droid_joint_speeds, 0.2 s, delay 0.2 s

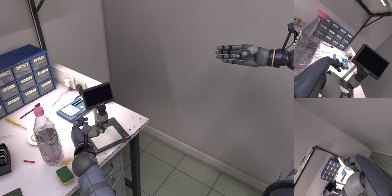R joints -13 42 41 138 -109 54 -83, 451 -323 363, 58 81 1, 79 -57 -23, 96, tips 15 -12 123, 21 106 124, 4 106 125, -13 107 122, -28 104 102. L joints 34 15 -21 73 62 -30 41, 722 81 126, 30 -91 -29, -95 -31 0, 67, tips 15 -6 125, 24 -88 125, 6 -88 125, -10 -40 67, -21 -39 60. Torso joints 573. Camera 107 451 755, 55 -59 -59, -73 -68 0

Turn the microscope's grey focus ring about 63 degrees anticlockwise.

[0.00, 0.00, 0.00, 0.00, 0.00, 0.00, 0.00, 0.00, 0.000, 0.000, 0.000, 0.000, 0.000, 0.000, 0.000, 0.000, 0.000, 0.000, 0.000, 0.000, 0.000, 0.000, 0.000, 0.01, -0.01, 0.00, -0.01, 0.00, 0.00, -0.01, 0.31, 0.000, -0.006, 0.000, 0.000, 0.006, 0.000, 0.000, 0.006, 0.000, 0.000, 0.000, 0.000, 0.000, 0.000, 0.000, 0.000]
